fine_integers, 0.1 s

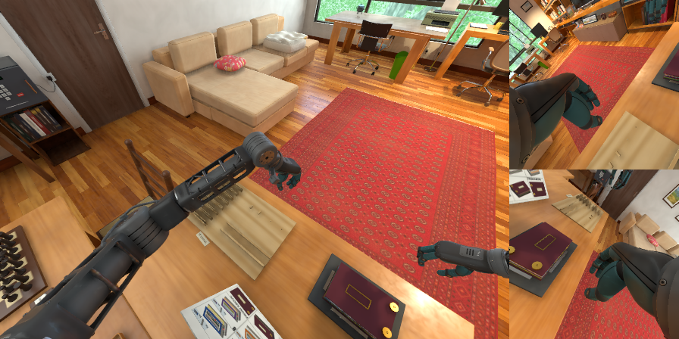R 583 -416 185, 0 -1 -100, 33 94 -1, 33, tips 15 23 124, 24 71 125, 6 71 125, -10 40 66. L 646 72 280, -2 3 -100, -73 69 3, 20, tips 15 -29 125, 24 -64 126, 6 -65 125, -10 -41 66. Base. Camera 233 28 818, 62 24 -75, 36 -93 0
58310,-41591,18469,-5280,-30956,117,3259,1519,2324,12449,2362,7103,12492,585,7064,12502,-981,4009,6615,64567,7246,28035,12427,-28764,-499,2041,1462,-2909,12472,2357,-6444,12563,624,-6456,12530,-994,-4054,6577,0,0,0

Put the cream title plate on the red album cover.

59799,-45947,20169,-7843,-30479,45,3255,1526,2327,12407,2429,7112,12491,570,7116,12500,-982,3984,6552,64568,7250,28034,12424,-28760,-499,2039,1459,-2919,12472,2355,-6449,12561,623,-6456,12534,-992,-4054,6587,-2,2,2
